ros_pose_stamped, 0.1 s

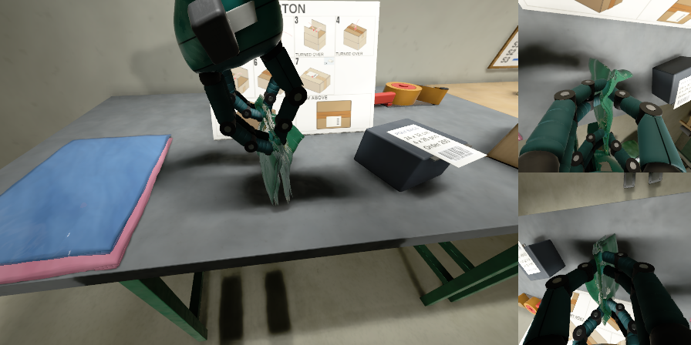R 391 -46 122, 0 -33 -94, 3 94 -33, 0, tips 0 -13 146, 12 4 146, -12 4 146. L 491 -49 120, -1 -32 -95, -4 -95 32, 0, tips 0 10 144, 12 -4 146, -12 -5 146. Base. Head -7 40. Camera 192 -10 236, 76 -9 -65, -12 -99 0
right_pose: {position: {x: 0.3906, y: -0.0456, z: 0.1223}, orientation: {x: 0.017, y: 0.986, z: -0.166, w: 0.000}}
right_gripper: {position: 0.0000}
right_thumb: {thumb_x: 0.0000, thumb_y: -0.0134, thumb_z: 0.1456}
right_index: {index_x: 0.0115, index_y: 0.0035, index_z: 0.1462}
right_middle: {middle_x: -0.0115, middle_y: 0.0037, middle_z: 0.1463}
left_pose: {position: {x: 0.4910, y: -0.0490, z: 0.1198}, orientation: {x: 0.987, y: -0.019, z: 0.000, w: 0.161}}
left_gripper: {position: 0.0000}
left_thumb: {thumb_x: 0.0000, thumb_y: 0.0101, thumb_z: 0.1442}
left_index: {index_x: 0.0115, index_y: -0.0037, index_z: 0.1458}
left_middle: {middle_x: -0.0115, middle_y: -0.0046, middle_z: 0.1456}
base: {forward: 0.0000, left: 0.0000, turn_left: 0.000}
head: {pan: -0.124, tilt: 0.705}

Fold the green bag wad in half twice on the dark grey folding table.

right_pose: {position: {x: 0.3879, y: -0.0595, z: 0.1287}, orientation: {x: 0.015, y: 0.975, z: -0.222, w: -0.006}}
right_thumb: {thumb_x: 0.0000, thumb_y: 0.0137, thumb_z: 0.1302}
right_index: {index_x: 0.0115, index_y: -0.0159, index_z: 0.1349}
right_middle: {middle_x: -0.0115, middle_y: -0.0167, middle_z: 0.1349}
left_pose: {position: {x: 0.4915, y: -0.0622, z: 0.1262}, orientation: {x: 0.976, y: -0.014, z: -0.001, w: 0.217}}
left_thumb: {thumb_x: 0.0000, thumb_y: -0.0123, thumb_z: 0.1315}
left_index: {index_x: 0.0115, index_y: 0.0155, index_z: 0.1354}
left_middle: {middle_x: -0.0115, middle_y: 0.0136, middle_z: 0.1364}
base: {forward: 0.0001, left: 0.0001, turn_left: 0.000}
head: {pan: -0.122, tilt: 0.703}
